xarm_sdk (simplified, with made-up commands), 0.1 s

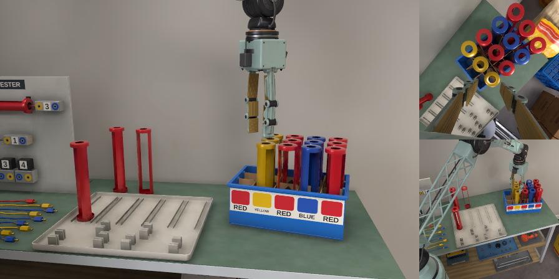R 967 -5 1101, 0 0 -100, 0 -100 0, 69. Base. Camera 374 -948 1311, 41 89 -22, 91 -42 -1
arm.set_servo_cartesian([966.8, -5.3, 1101.5, -180.0, -0.1, 0.0])
arm.set_gripper_position(335)
base.move(0.0, 0.0, 0.0)

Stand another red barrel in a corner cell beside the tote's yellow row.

arm.set_servo_cartesian([946.0, 32.0, 1105.5, -180.1, 0.2, 0.0])
